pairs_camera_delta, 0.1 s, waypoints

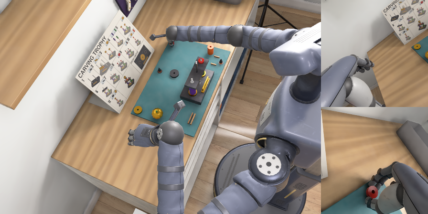R 61 -353 1630, 13 44 89, -10 -88 46, 21, tips 15 28 124, 24 64 125, 6 64 125, -10 41 65, -21 39 59. L -33 115 1024, 14 45 88, 90 32 -30, 96, tips 15 12 123, 21 -106 124, 4 -106 125, -13 -107 122, -28 -104 102. Base. Camera 2114, -13 -45 -88

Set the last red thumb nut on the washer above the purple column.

R: position x=-1 y=-3 z=-7 rotation rx=-0.3 ry=+0.1 rz=-0.2 grip=-17 thumb thumb_x=+2 thumb_y=+20 thumb_z=-7 index index_x=-1 index_y=-9 index_z=-3 middle middle_x=+0 middle_y=-10 middle_z=-5 ring ring_x=+0 ring_y=+0 ring_z=-3 little little_x=+1 little_y=+0 little_z=-3 | L: position x=+0 y=+0 z=+0 rotation rx=-0.1 ry=+0.2 rz=+0.3 | base forward=+0 left=+0 turn_left=+0.1
